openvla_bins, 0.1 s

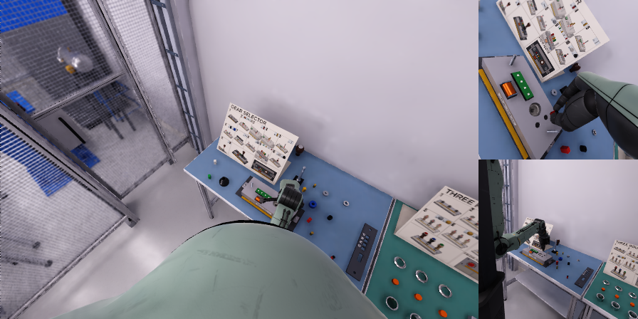R 213 185 910, 14 64 75, 24 -76 60, 0, tips 19 42 148, 22 67 150, 8 54 76, -14 51 67. Base. Camera 1813, 0 -58 -82

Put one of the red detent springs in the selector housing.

131 133 135 128 129 130 0 128 128 128 128 128 128 128 128 128 128 128 128 128 128 128
